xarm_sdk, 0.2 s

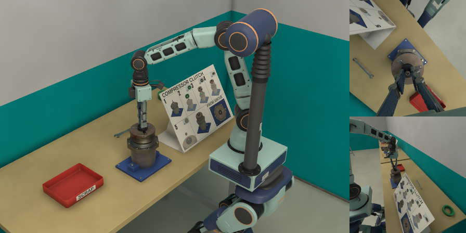R 384 260 229, -1 0 -100, -88 47 1, 20. Base. Camera -790 1428 1259, 55 -65 -52, -76 -65 1
arm.set_servo_cartesian([384.0, 260.4, 229.5, 179.7, -0.3, -117.8])
arm.set_gripper_position(121)
base.move(0.0, 0.0, 0.0)

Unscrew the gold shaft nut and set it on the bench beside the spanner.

arm.set_servo_cartesian([383.9, 260.6, 229.4, 179.7, -0.3, -117.8])
arm.set_gripper_position(47)
base.move(-0.1, -0.2, 0.0)
